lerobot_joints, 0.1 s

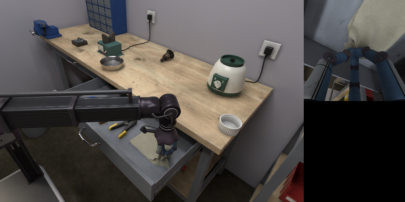R joints -50 180 180 0 -90 -44, 569 611 77, 0 1 -100, -7 100 1, 0, tips 0 -6 147, 7 4 145, -9 6 147. Torso joints 550. Camera 863 206 727, -54 58 -61, 72 70 3
{"j1.pos": -49.6, "j2.pos": 180.3, "j3.pos": 180.3, "j4.pos": 0.2, "j5.pos": -89.7, "j6.pos": -44.5, "grip.pos": 0, "thumb_x.pos": 0.0, "thumb_y.pos": -6.0, "thumb_z.pos": 146.7, "index_x.pos": 6.5, "index_y.pos": 3.6, "index_z.pos": 144.6, "middle_x.pos": -8.7, "middle_y.pos": 5.5, "middle_z.pos": 147.3, "t1.pos": 550.5}

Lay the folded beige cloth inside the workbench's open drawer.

{"j1.pos": -49.6, "j2.pos": 180.4, "j3.pos": 180.4, "j4.pos": 0.2, "j5.pos": -89.7, "j6.pos": -44.5, "grip.pos": 20, "thumb_x.pos": 0.0, "thumb_y.pos": 18.6, "thumb_z.pos": 130.2, "index_x.pos": -19.2, "index_y.pos": -11.2, "index_z.pos": 123.2, "middle_x.pos": 22.8, "middle_y.pos": -13.1, "middle_z.pos": 120.7, "t1.pos": 549.0}
